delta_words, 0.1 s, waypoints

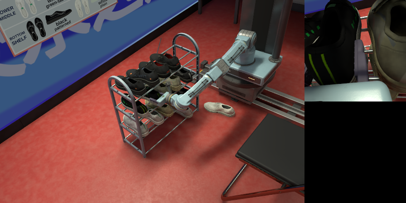R -85 1166 1350, -75 12 65, 66 0 76, 58. Base. Camera 1593, -7 67 74, 99 10 0

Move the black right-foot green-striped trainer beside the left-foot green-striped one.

R left 1 down 10 away 1 tipaway 0 open 14 B500500500
